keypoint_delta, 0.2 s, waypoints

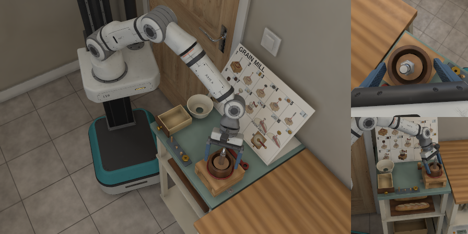R 167 1106 595, -15 88 -46, -96 0 29, 102. Base. Camera 1224, 0 81 58, 100 0 0

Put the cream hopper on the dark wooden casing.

R504480511 B500500500
